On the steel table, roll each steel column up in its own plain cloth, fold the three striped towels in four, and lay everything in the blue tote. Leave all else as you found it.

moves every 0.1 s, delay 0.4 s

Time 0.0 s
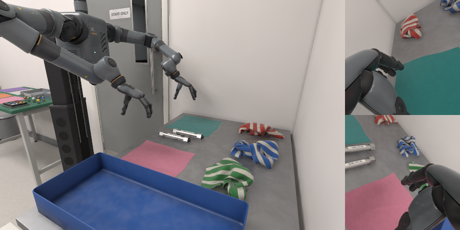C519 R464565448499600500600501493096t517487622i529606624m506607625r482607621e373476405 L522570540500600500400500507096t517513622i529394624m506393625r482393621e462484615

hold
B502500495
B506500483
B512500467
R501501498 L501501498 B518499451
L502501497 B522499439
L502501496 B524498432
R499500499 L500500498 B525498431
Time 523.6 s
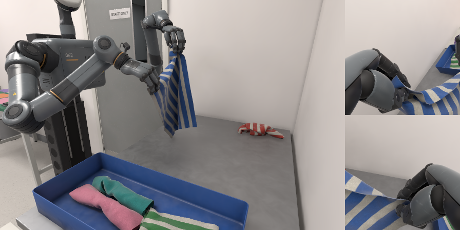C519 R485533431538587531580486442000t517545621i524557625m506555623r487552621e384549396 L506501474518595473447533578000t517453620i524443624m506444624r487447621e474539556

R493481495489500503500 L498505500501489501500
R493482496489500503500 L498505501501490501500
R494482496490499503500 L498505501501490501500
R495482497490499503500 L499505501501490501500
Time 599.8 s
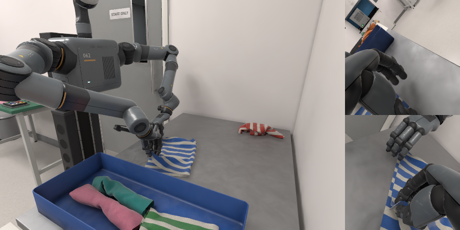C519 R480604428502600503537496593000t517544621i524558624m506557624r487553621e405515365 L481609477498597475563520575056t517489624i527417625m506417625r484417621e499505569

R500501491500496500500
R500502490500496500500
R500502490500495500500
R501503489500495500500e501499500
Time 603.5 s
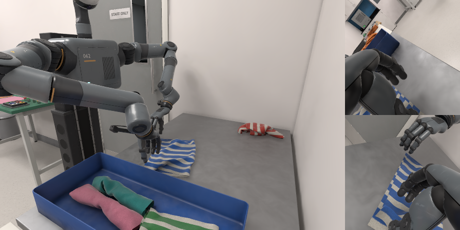C519 R479597414501600503521496598044t517517623i526577624m506577624r485577621e402512363 L481601477498597475563521575056t517490624i527417625m506417625r484417621e497500572

R529492504500497500500t500495500i500505500m500505500r500505500 L500491492505493501500
R529494506t500498500i500502500m500502500r500502500 L501493490504493500500t500503500i500497500m500497500r500498500
R525496507499498500500t500495500i500505500m500505500r500505500 L502495489504493500500t500502500m500498500
R521498508499498500500 L502497490504494500500e509481477
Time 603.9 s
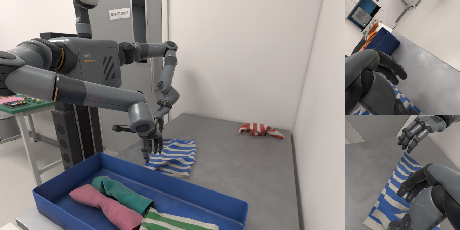C519 R483596414501600504520496598046t517515623i526578624m506578624r485579621e403512364 L481600477498597477561519577057t517490624i527417625m506417625r484416621e497499571

R520498509r500502500 L500497489503495501500t500502500i500498500m500499500r500498500e506493485
R522498511500498499500t500496500i500504500m500504500r500503500 L499497486503494501500m500499500
R526500515i500503500m500503500 L501499483504492501500t500502500i500498500m500498500r500497500
R529502521t500496500i500504500m500504500r500504500e530504519 L505501479504489500500
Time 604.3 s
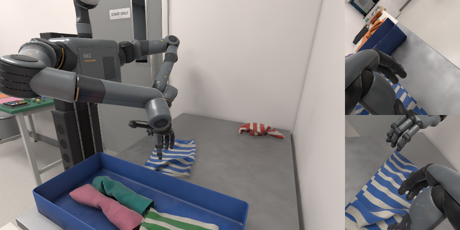C519 R494594417500600503517497599055t516511623i527582624m506583624r484583621e414515368 L482597473500599483552514584062t517493624i527414625m506414625r484414621e500492565

R530504525m500502500 L506503472504487500500t500502500i500498500m500497500r500498500
R531508528t500497500i500503500m500503500r500503500 L506505465503485501500m500498500
R529511528500500500500t500497500r500503500 L506506463503485501500t500503500i500498500m500497500r500498500
R524512525i500502500m500502500 L506507468503485501500i500498500
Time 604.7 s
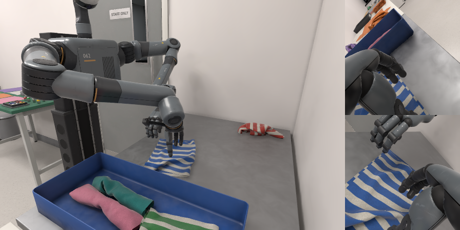C519 R505594423501600503515497599063t516507623i527587624m506587624r484587621e423517373 L482596466499599489543510590065t517494624i527412625m506412625r484412621e502496563

R518512520 L505508476503487501500m500499500
R510511514m500501500 L503509486
R504511509 L502510493500498499500
R500512505e504503506 L501512496
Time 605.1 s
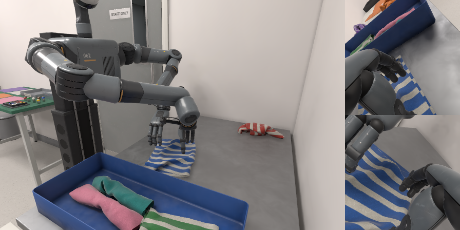C519 R517598435500600503514497599070t516504623i527590625m506590624r484590621e436521385 L485599452500600496523504597070t516496624i527410625m506410625r484410621e504512558

R499511504 L500511497
L500507499
hold
hold
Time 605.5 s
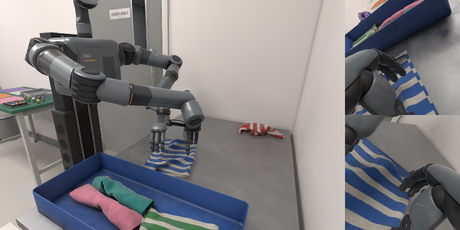C519 R521603440500600503514497599071t516503623i528590625m506591624r483591621e441525392 L486603447500600498515502599072t516497624i528409625m506409625r483409621e504520553

R500500500
hold
R500502500 L500502499
R500509500 L500508496
R500515500 L499512494
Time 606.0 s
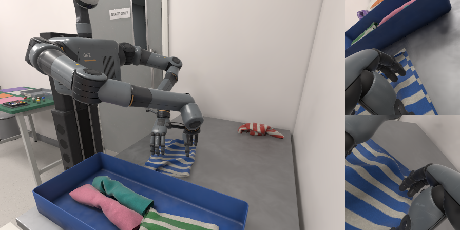C519 R521605441501600503515497599071t516503623i528590625m506591624r483591621e442525393 L486605446500600498515502599072t516497624i528409625m506409625r483409621e504523552

R500514500 L499512496
R500510500 L499509499
R500507500 L500506501
R500504501 L500503501
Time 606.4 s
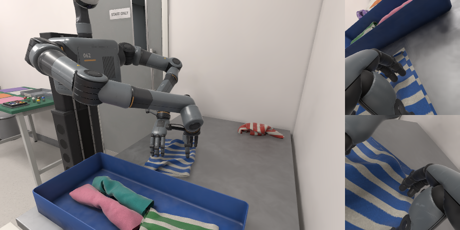C519 R521608441501600503515497599071t516503623i528590625m506591624r483591621e442526394 L486608445500600497515502599072t516497624i528409625m506409625r483409621e504524551

hold
R500504499 L501503500t501500500
Rt501502500
Rt501502501
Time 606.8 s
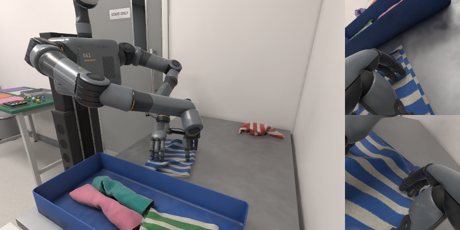C519 R521611441501600503515497599073t516502623i528590625m506591624r483591621e443529397 L486611444500600497515502599072t516498624i528409625m506409625r483409621e504527550

hold
hold
hold
Rt501502500 Lt501500500
hold
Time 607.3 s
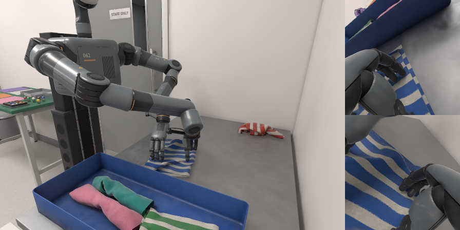C519 R521611441501600502515498599072t516502623i528590625m506591624r483591621e443529397 L486611444500600498515502599072t516498624i528409625m506409625r483409621e504527550

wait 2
Rt501502500
Rt500503500i500498500m500499500r500496500 Lt501498500r500503500
Rt500511500i500494500m500497500r501493500 Lt501488501i500506501m500503500r500505500
Rt501519500i499489500m500494500 Lt501479499i499511500m500506499
Rt501519500i499490500m500494500r500495500 Lt501475499i499513500m500507500r500503500
Rt501514500m500495500r500496500 Lt501480498i499511499m500507499r500504500
Rt501505500i500499500m500498500r500498500 Lt501488498i499509499m500509500r501509500
Rt500496500i500504500m500501500r500501500 Lt500496499i499507499m500509499r501512500
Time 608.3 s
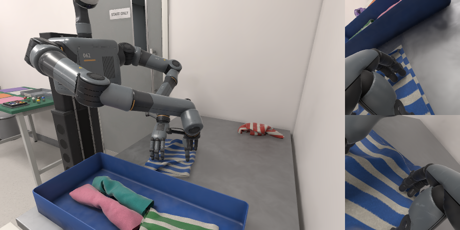C519 R521611441501600502514498599070t517503623i527588625m506590624r484588621e443529397 L486611444500600498515502599071t517497623i527410625m506409625r484412621e504527550

Rt500490500i501507500m500502500r500504500 Lt500501500m500507500r501511500
Rt500489500m500502500r500504500 Lt500503501m500505500r501509500
Rt500489500 Lt500504501
Rt500491500m500501500 Lt500504501
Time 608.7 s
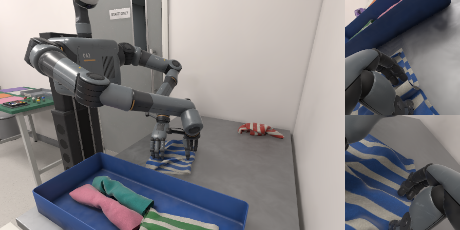C519 R521611441501600502515498599047t517518623i526579625m506584624r484582621e443529397 L486611444500600497515503599035t517473622i526424625m506419624r484417621e504527550

Rt500492500i500501500 Lr500502500
Rt501497500i500498500m500498500r500498500 Lr500502500
Rt501503500m500499500r500496500 Lt499505501i500498501m500499501r500499500
Rt501512500i500495500m500498500r501494500 Lt499511501i501493501m500494501r499491500
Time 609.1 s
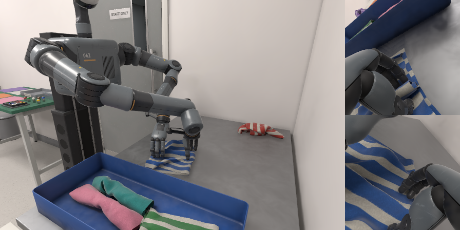C519 R521611441501600502514498599059t517510623i527586625m506586624r484586621e443529397 L486611444500600497515503599029t517473622i526428624m506426624r485430621e503527550

Rt501519500i499492500m500496500 Lt499515501i501489501m500490501r499487500
Rt501520499i499492500r500497500 Lt500515501i501489500m500491500r499487500
Rt501512500m500496500r500496500 Lt500512500i501492499r499492500
Ri500496500m500495500r501494500 Lt501510500i501495500
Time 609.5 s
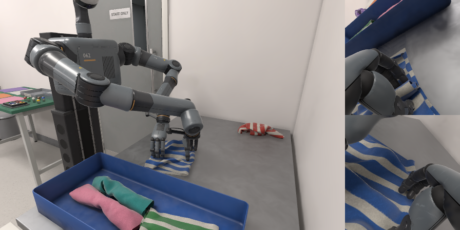C519 R521611441501600502514498599062t516506623i527584625m506585624r484583621e443529397 L486611444500600497515503599032t517475623i526427624m506426624r485431621e503527550

Rm500495500r501493500 Li500499500m500499500r500498500
Rt501500500r501494500 Lt501501500i500502500m500502500r500501500
Rt500498500i500501500m500499500r500499500 Lt501492500i500503500r500505500
Rt500494500i500504500m500503500r500505500 Lt501482499i499507500m500504499
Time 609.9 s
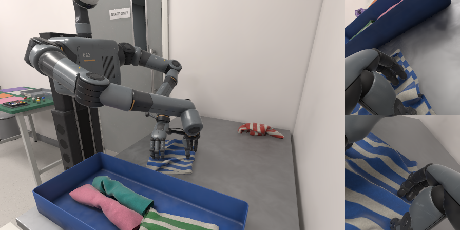C519 R521611441501600502515498599040t517522623i526576625m506581624r485579621e443529397 L486611444500600497515503599056t516488624i527416625m506417625r484417621e504527550

Rt500490501i501507500m500505500r499509500 Lt501474497i499511499m500505499
Rt500490501i501506500r499508500 Lt501478497i499511499m500506499r500503500
Rt500489501 Lt501489498m500506499r501506500
Rt500490500i500502500 Lt500499500m500506500r501508500
